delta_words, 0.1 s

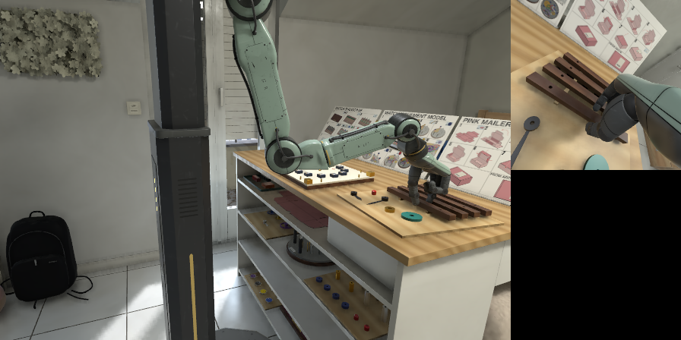R 526 331 911, 0 100 0, 97 0 25, 16, tips 19 31 148, 20 81 150, 8 52 89, -13 48 80. Base. Camera 371, 0 25 97, 100 0 0

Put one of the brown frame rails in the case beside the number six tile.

R right 4 down 4 away 1 tipaway 0 close 7t500505500i500495500m500500500r500500500 B500500500
